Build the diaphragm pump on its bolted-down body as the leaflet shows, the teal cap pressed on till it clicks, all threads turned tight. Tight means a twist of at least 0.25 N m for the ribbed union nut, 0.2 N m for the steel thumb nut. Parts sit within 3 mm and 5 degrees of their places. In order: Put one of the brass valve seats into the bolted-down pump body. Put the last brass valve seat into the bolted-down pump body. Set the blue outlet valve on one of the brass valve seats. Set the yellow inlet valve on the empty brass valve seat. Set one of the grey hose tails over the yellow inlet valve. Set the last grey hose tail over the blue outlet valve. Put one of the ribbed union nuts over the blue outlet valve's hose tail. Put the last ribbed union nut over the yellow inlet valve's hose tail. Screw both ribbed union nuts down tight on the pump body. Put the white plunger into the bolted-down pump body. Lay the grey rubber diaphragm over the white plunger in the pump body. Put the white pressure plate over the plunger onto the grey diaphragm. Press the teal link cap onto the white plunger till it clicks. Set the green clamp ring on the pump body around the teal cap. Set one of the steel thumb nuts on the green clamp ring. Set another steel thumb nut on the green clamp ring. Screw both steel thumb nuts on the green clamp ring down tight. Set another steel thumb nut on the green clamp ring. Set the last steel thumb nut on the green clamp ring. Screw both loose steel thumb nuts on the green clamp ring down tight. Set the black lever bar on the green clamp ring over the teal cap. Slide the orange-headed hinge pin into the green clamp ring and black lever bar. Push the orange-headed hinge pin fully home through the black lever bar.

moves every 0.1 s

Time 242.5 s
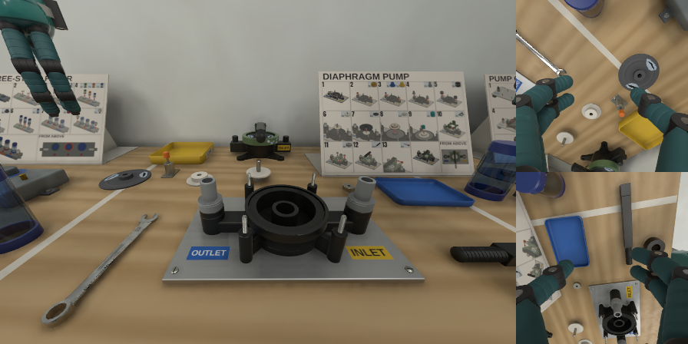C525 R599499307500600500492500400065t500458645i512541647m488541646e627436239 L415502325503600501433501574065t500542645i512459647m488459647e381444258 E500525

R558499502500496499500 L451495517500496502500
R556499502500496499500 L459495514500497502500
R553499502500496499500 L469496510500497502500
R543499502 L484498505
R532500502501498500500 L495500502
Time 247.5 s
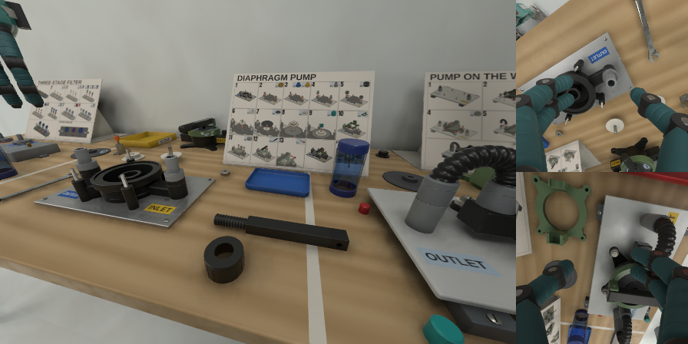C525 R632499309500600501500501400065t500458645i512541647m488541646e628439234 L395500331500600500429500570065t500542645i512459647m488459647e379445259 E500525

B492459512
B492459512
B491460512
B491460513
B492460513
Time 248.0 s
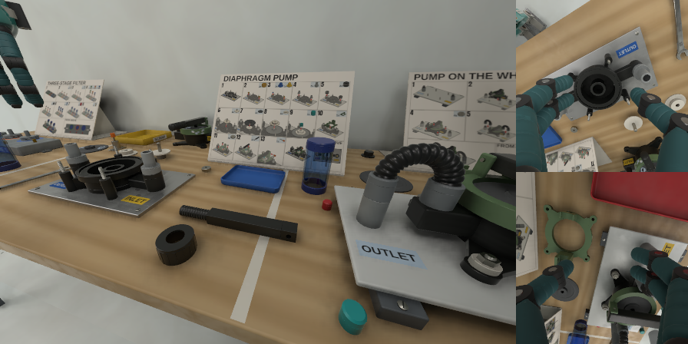C525 R632499309500600500500500400065t500458645i512541647m488541646e630439234 L395500331500600500429500570065t500542645i512459647m488459647e381445258 E500525

B492460512
B492460512
B492461512
B492461512
B492461511
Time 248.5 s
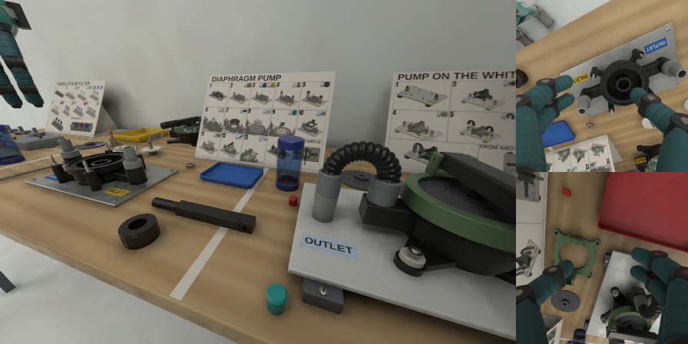C525 R632499309500600501500501400065t500458645i512541647m488541646e628439234 L395500331500600500429500570065t500542645i512459647m488459647e379445259 E500525

B492461511
B492463511
B493464511
B493464511
B493464511
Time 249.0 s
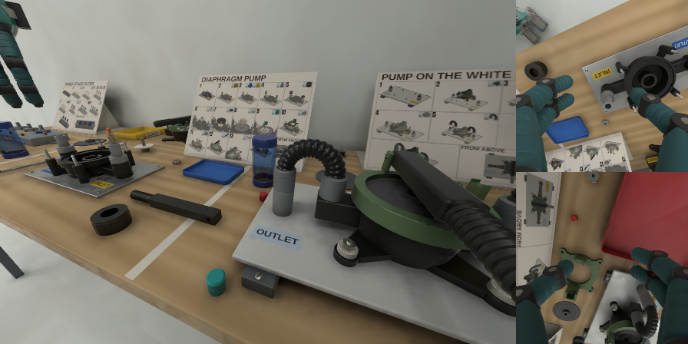C525 R632499309501600501500501400065t500458645i512541647m488541646e629439234 L395500331500600500429500570065t500542645i512459647m488459647e380445259 E500525

B493465510
B493467510
B493467510
B493468510
B493469509
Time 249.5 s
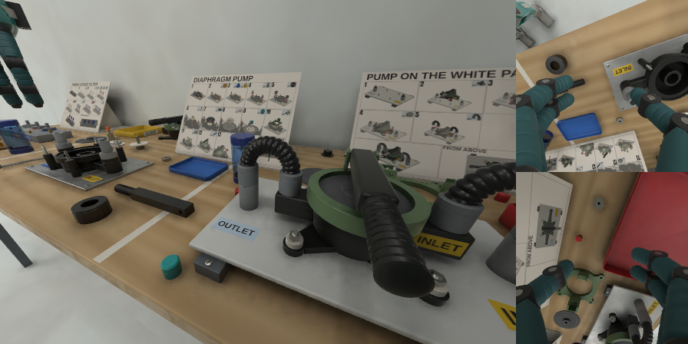C525 R632499309500600501500501400065t500458645i512541647m488541646e629439234 L395500331500600500429500570065t500542645i512459647m488459647e380445259 E500525

B494470509
B494472509
B494473508
B495473508
B495474508
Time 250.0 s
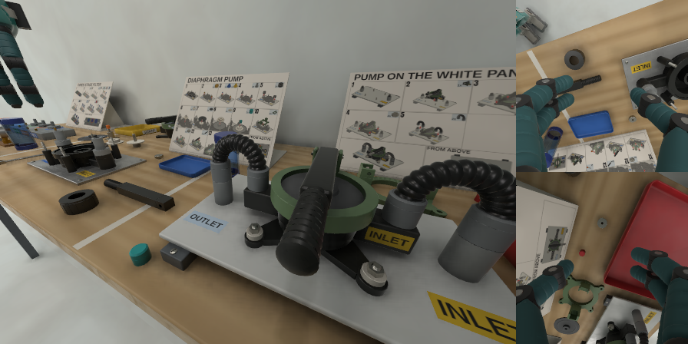C525 R632499309500600501500501400065t500458645i512541647m488541646e629440234 L395500331500600500429500570065t500542645i512459647m488459647e380445259 E500525

B495476507
B495477507
B495479507
B496480506
B496481505
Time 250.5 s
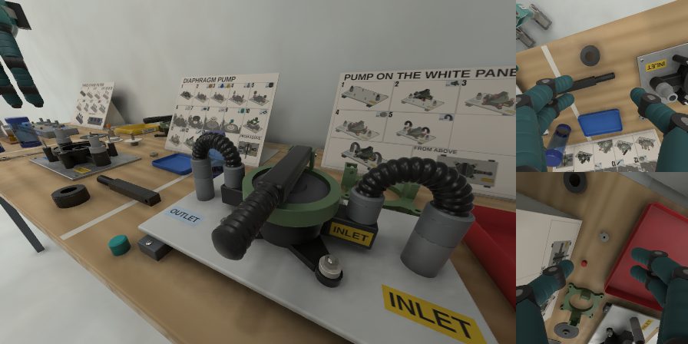C525 R632499309500600501500501400065t500458645i512541647m488541646e630439234 L395500331500600500429500570065t500542645i512459647m488459647e381445258 E500525

B496482505
B497484505
B497486505
B497487504
B498488503
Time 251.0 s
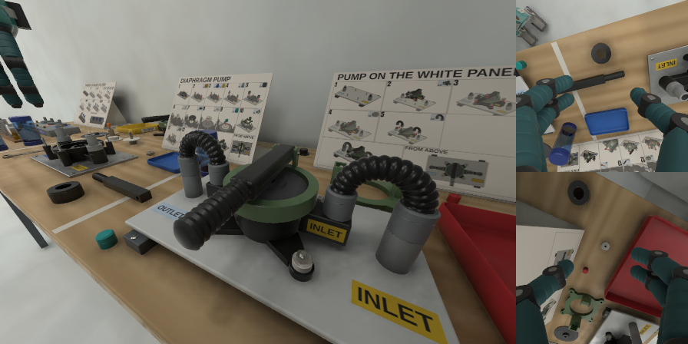C525 R632499309500600501500501400065t500458645i512541647m488541646e630439234 L395500331500600500429500570065t500542645i512459647m488459647e381445258 E500525

B498490503
B498492503
B498493502
B499494501
B499496501
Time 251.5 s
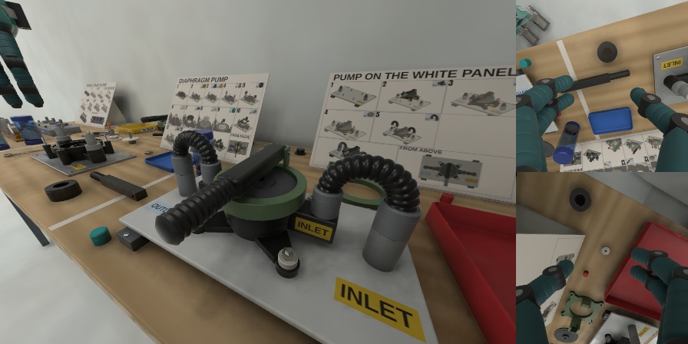C525 R632499309500600501500501400065t500458645i512541647m488541646e630440234 L395500331500600500429500570065t500542645i512459647m488459647e381445258 E500525

hold
B500499501
hold
hold
hold
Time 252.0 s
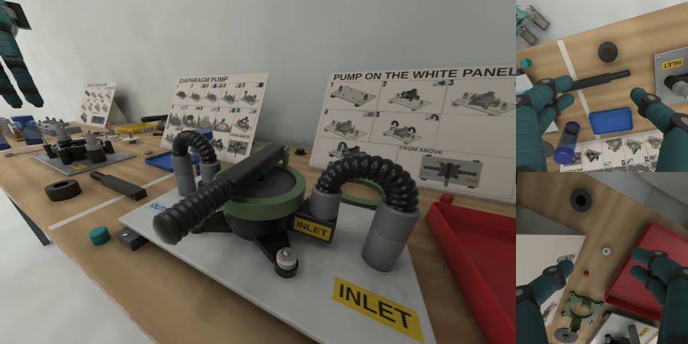C525 R632499309500600501500501400065t500458645i512541647m488541646e630439234 L395500331500600500429500570065t500542645i512459647m488459647e381445258 E500525

hold
hold
R512507507m500499500 L495515500
R525515515500499500500 L490532499500499500500
R533523521499498500500 L488546499500498500500
R534529523499498500500 L489551499500498500500
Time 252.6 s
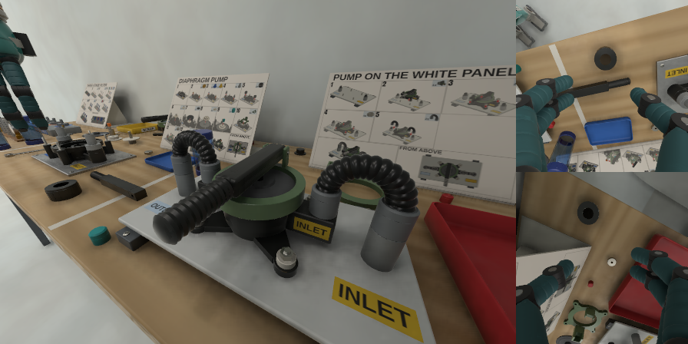C525 R641504314500600500502500400065t500458645i512541647m488540646e628442242 L392512331500600500428500569065t500542645i512459647m488459647e379450258 E500525

R529540518500498500500 L491551499
R520547512 L495546500
R511548506 L498536499
R503544502 L500525499
R500536500 L500513500
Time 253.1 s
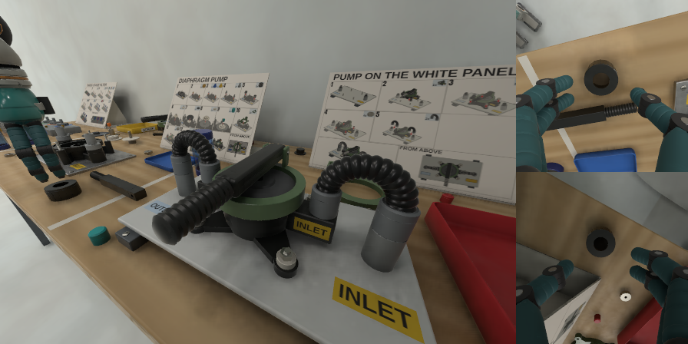C525 R651528320500600500503500400065t500458645i512541647m488540646e625454253 L389534330500600500427500569065t500542645i512459647m488459647e378459259 E500525

R500526500 L500505500
R500514500
hold
hold
hold
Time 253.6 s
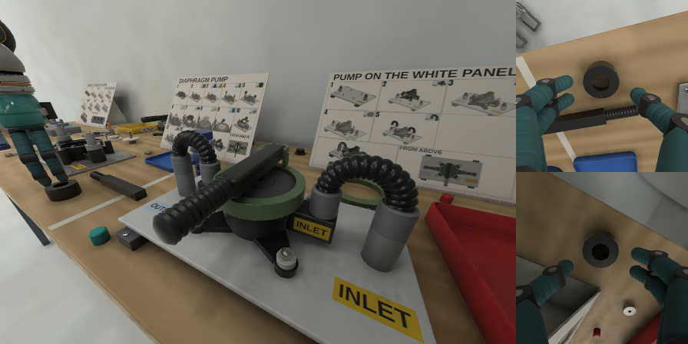C525 R651535320500600500503500400065t500458645i512541647m488540646e625457253 L389535331500600500427500569065t500542645i512459647m488459647e378460259 E500525

R502511501t500503500i500498500m500498500 L500511500t500497500i500502500m500502500
R503522501t500506500i500495500m500495500 L501521500t500493500i500505500m500505500
R502524501t500503500i500498500m500498500 L501523501t500497500i500502500m500502500
R500518501t500499500m500501500 L500517501t500501500
R500510500500500500500i500501500m500502500 L500510500i500499500m500499500
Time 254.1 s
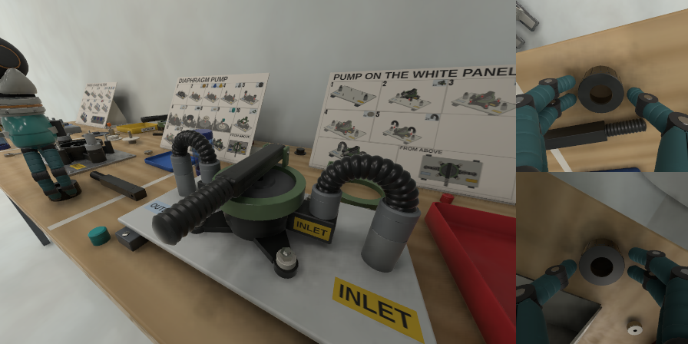C525 R651545321500600500503500400060t500461645i512538647m488538646e624462256 L390545331500600500428500569060t500539645i512462647m488462647e379464260 E500525

Rt500498500
Ri500501500 Li500499500m500499500
Rt500504500i500496500m500496500 Lt500496500i500504500m500504500
Rt500505500i500495500m500495500 Lt500495500i500505500m500505500
Lt500495500
Rt500505500i500495500m500495500 Lt500495500i500505500m500505500
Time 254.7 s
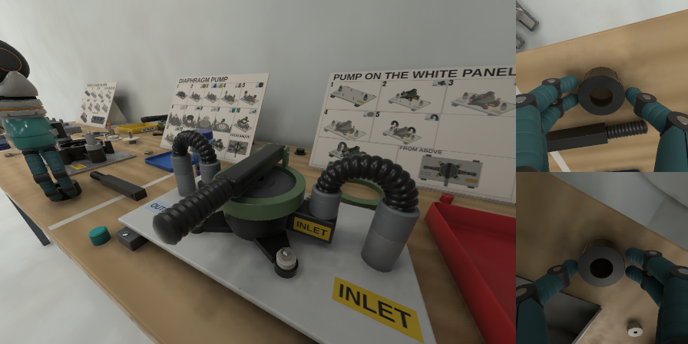C525 R651545321500600500503500400053t500464645i512534647m488535647e624463256 L390545331500600500427500569053t500535646i512466647m488466647e379464260 E500525

Rt500505500i500495500m500495500 Lt500495500i500505500m500505500
Rt500505500i500495500m500495500 Lt500495500i500505500m500505500
Rt500505500i500495500m500495500 Lt500495500i500505500m500505500
Rt500499500i500499500m500495500 Lt500499500i500501500m500505500
Rt500499500m500495500 Lt500499500i500501500m500501500
Rt500505499i500496499m500497499 Lt500494499i500505499m500504499
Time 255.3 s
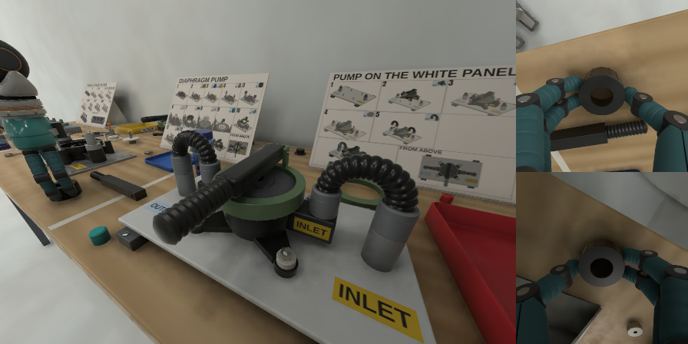C525 R651545321500600500503500400045t500467646i512530647m488528647e624463256 L390545331500600500427500569045t500532646i512469647m488471647e379464260 E500525

Rt500512498i500492499m500495499 Lt500488497i500509498m500507498
Rt500517496i500489498m500492498 Lt500485496i500511497m500510497
Rt500514496i500490498
Rt500514496i500488497m500490497 Lt500486496i500511497m500511497
hold
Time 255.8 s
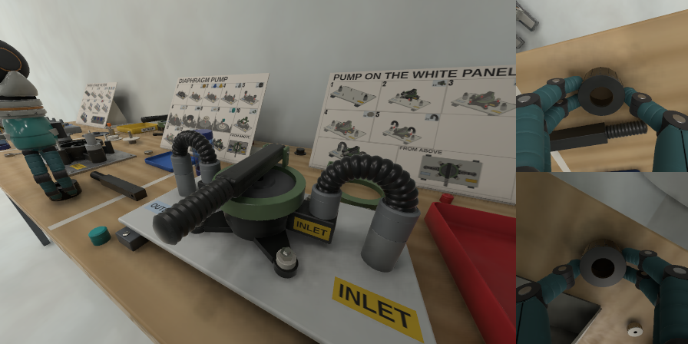C525 R651545321500600500503500400042t500470645i512529647m488529646e624463256 L390545331500600500427500569042t500530645i512471646m488472646e379464260 E500525

Li500511498m500510498
hold
R500498500 L500497500
R500484500e500488499 L499483500
R500467500 L499467500
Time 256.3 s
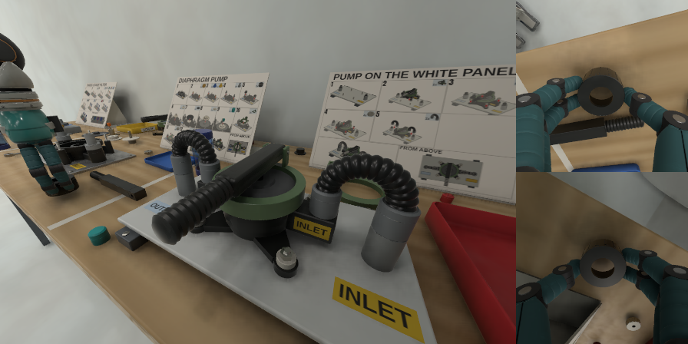C525 R651540321500600500503500400042t500470645i512529647m488528646e624461256 L389540331500600500427500569042t500530645i512470647m488471647e379463260 E500525

R500452500 L500453500e498476494
R500445500500500499500 L501446499e499474494
R500443500501500499500 L506444497500502500500e499476493
R499442498 L513448494e500478493
R493447490 L529461488500502500500
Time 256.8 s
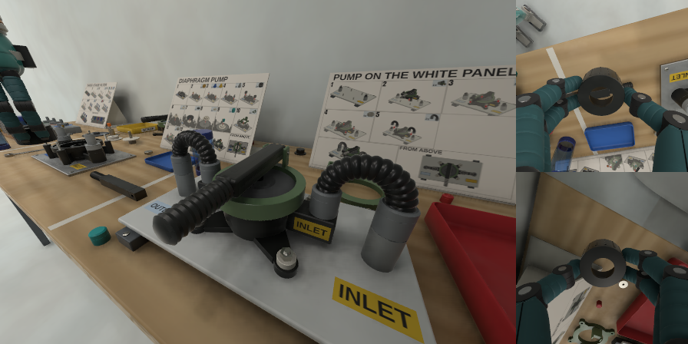C525 R651510320501600501503501400042t500470645i512529647m488528646e625447250 L394511329500600501429499570042t500530645i512470647m488471647e378450256 E500525

R484455482500499500500 L545476483499502500500
R470474476499492500500 L551486479499502500500
R457490475498483501500 L553489478500502499500
R448498483498472501500 L554492478499502499500
R443500493499465500500 L554492479499502499500
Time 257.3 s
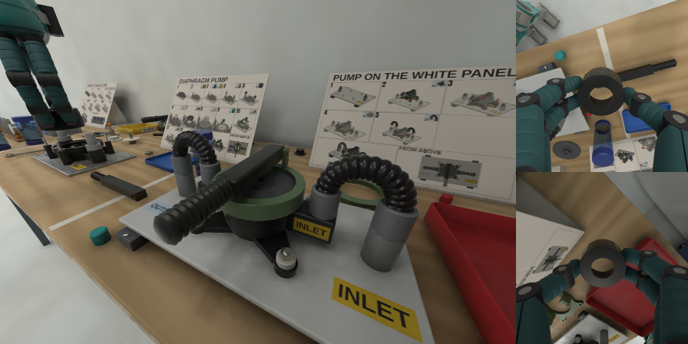C525 R629500309501600500535500406042t500470645i512529647m488528646e630440235 L423505318500600500432500573042t500530645i512470647m488471647e380445256 E500525

R441501498499461500500 L553492479500502500500
R441500499499459501500 L553492478500502500500e515490513
R441499499499459501500e493494511 L552492479499502499500e519489515
R441499499499459501500e491492515 L548493480499502499500
R441499499500459501500e490494517 L540493484
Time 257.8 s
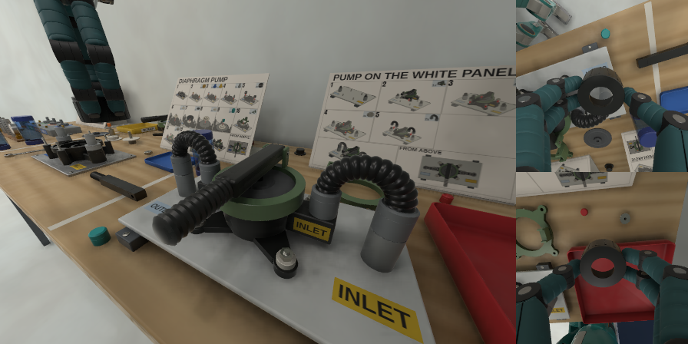C525 R597500308500600500591499458042t500470645i512529647m488528646e628437239 L451500307500600501434499575042t500530645i512470647m488471647e388440263 E500525

R441501499500459500500e488496521 L530497488499501500500
R440499499500459500500e485495524 L517497494
R441499499499459501500e482494526
R441501498499459501500 L499501500500500499500
R440499498500459501500
